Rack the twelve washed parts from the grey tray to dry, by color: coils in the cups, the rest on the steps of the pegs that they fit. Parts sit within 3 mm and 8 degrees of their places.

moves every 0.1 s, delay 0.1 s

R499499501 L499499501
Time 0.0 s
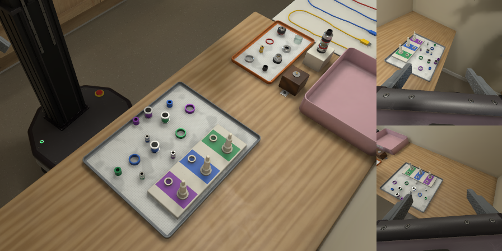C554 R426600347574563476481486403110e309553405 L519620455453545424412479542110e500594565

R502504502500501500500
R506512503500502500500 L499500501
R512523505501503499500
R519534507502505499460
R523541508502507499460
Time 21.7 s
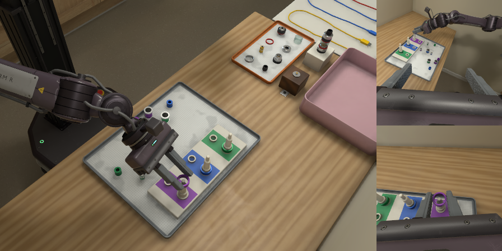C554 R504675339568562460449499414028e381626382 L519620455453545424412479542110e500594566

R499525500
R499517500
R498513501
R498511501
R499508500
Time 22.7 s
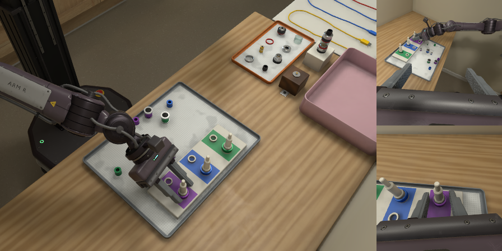C554 R505689339568562460449499414039e384629386 L519620455453545424412479542110e500594566

hold
R492493505
R486489511500501500500e484504499
R479487522501504500500
R475487532501506500497
R475491539500508500500
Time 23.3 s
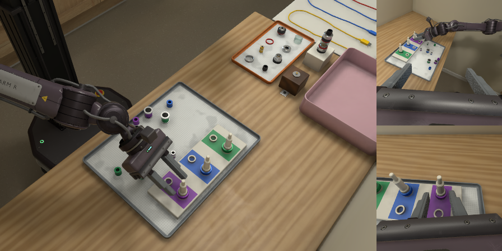C554 R499685344566562458447500415039e376631385 L519620455453545424412479542110e500595566

R478498545500509500500
R482503546500509500500
R485505541500509500500
R488507531500506501500
R492506519500503500500
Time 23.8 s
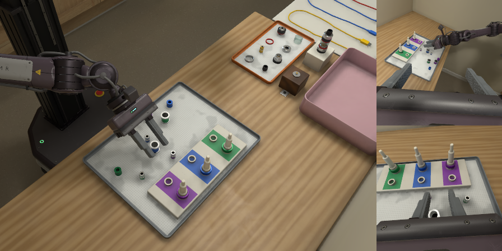C554 R488684366559562448434500425036e366634386 L519620455453545424412479542110e500595566

R496504509
hold
hold
hold
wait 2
R499507500
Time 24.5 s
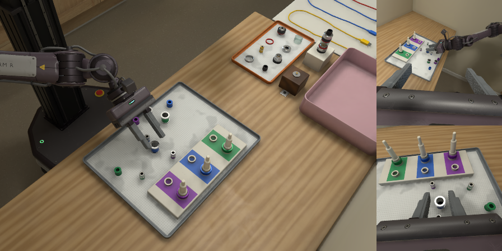C554 R486686371557562447432500427036e366634387 L519620455453545424412479542110e500595566

R499515500
R499518500
R499515500
R499508500
hold
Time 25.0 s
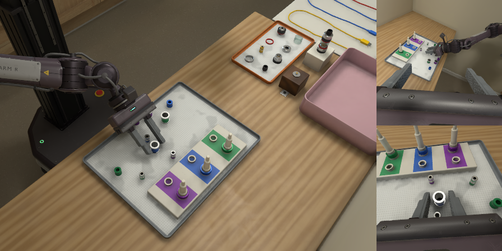C554 R486693371557562447432500427036e368635388 L519620455453545424412479542110e500595566

hold
R498499500501500500484
hold
hold
hold
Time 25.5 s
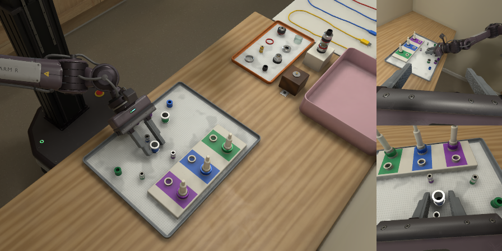C554 R486694371557563447432500427036e367636388 L519620455453545424412479542110e500595566

hold
hold
R499500501500500500497
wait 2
R502493499
R507486496
R515478491500498500500
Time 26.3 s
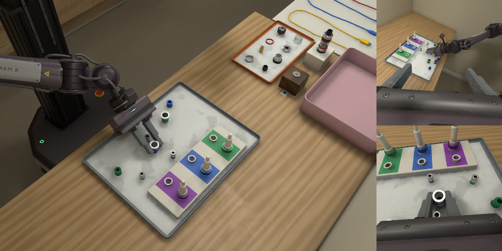C554 R486693371557563447432500427023e368635388 L519620455453545424412479542110e500595566

R522474487500496500500
R527471484500496500500e521501503
R531471483500496500500
R532472482500495500500
R533474482500495500500
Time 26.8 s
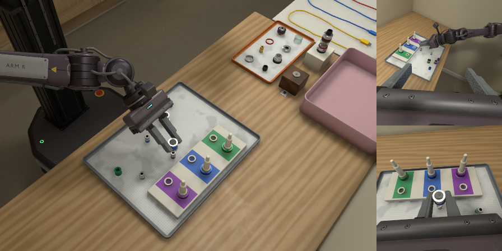C554 R500679364560563451437500423023e376635388 L519620455453545424412479542110e500594566

R531478482500496500500
R529483484500496499500
R521492487
R513499492500499500500
R505501496
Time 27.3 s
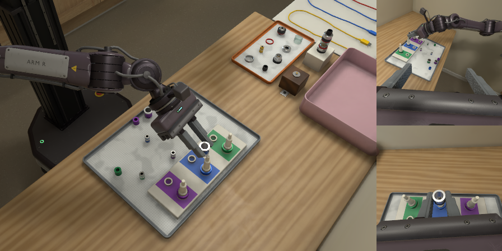C554 R517670356564563455443500418023e392630389 L519620455453545424412479542110e500594566

hold
hold
hold
hold
hold
R499507500
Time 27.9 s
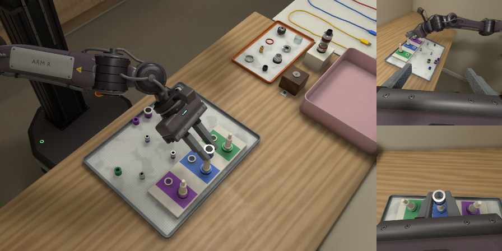C554 R518670355564563456443500418023e394629389 L519620455453545424412479542110e500594566

R499515500
R498516500
R498512501
R498513500
R498514500
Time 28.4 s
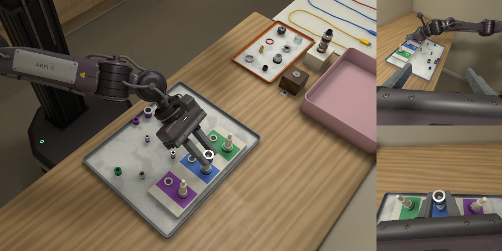C554 R518677355564563455443500418023e394630390 L519620455453545424412479542110e500594566

R498514501
R498512501
R499508500
R499504500500500500511
hold
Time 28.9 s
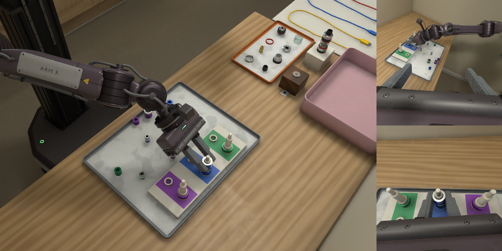C554 R518684355564563455443500418023e395631392 L519620455453545424412479542110e500594566

hold
hold
hold
hold
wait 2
R494495503
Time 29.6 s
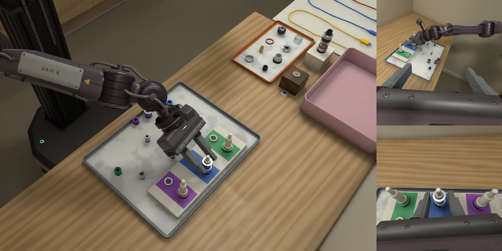C554 R519684355564563456443500418034e395631392 L519620455453545424412479542110e500594566

R488490507
R480486511500499499500e479506496
R474484516500497499492
R468486519499496499500
R465493519499496499500
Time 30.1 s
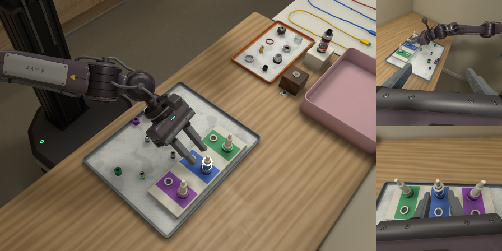C554 R511679360565563457445500417034e385633389 L519620455453545424412479542110e500594566

R471508515500496499500
R480520510500497499500
R489521506
R496516502
R499508500
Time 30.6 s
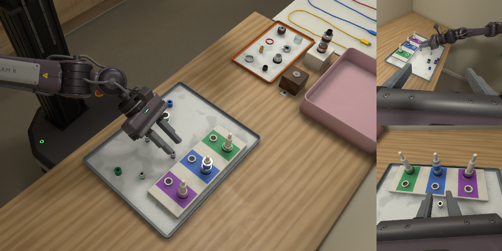C554 R498684366568561460449500414026e371634387 L519620455453545424412479542110e500594566

hold
hold
R498504500
R498510500
R499513500
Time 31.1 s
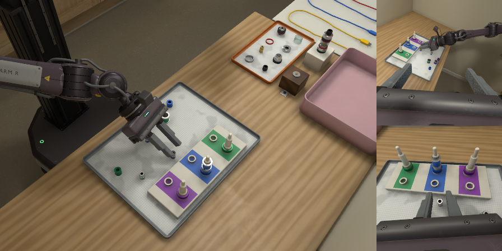C554 R498687366568561460449500414026e371635388 L519620455453545424412479542110e500594566

R499511500
R499506501
hold
hold
R499499500500500500483
R499499500
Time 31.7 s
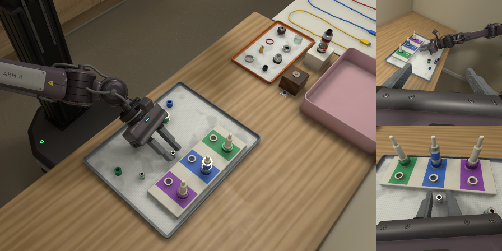C554 R498692366568561460449500414026e372636389 L519620455453545424412479542110e500594566

hold
hold
hold
hold
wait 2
R498492499
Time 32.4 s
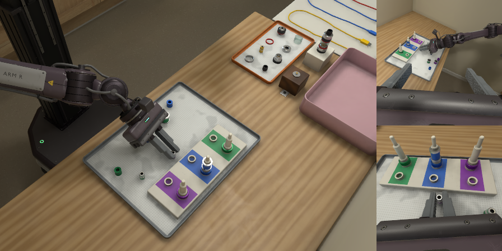C554 R498692366568561460449500414012e372636389 L519620455453545424412479542110e500594566

R498484495
R497479484500502500500
R495480472500503500500
R494487464500504500500
R493496463500504500500e504498498
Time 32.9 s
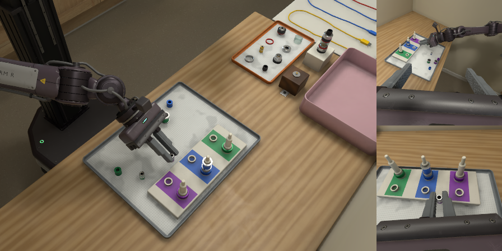C554 R497683357567561458447500415012e371633386 L519620455453545424412479542110e500594566

R494501472
R496503482500501500500
R498501491
hold
hold
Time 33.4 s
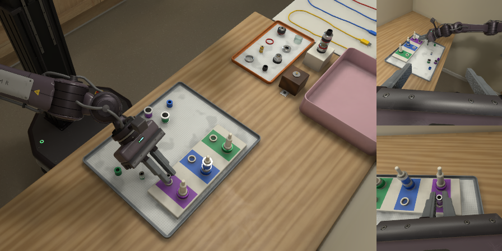C554 R496684346565561456444500417012e372632385 L519620455453545424412479542110e500595566

hold
hold
hold
R499500501
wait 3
R498501500
R498503500
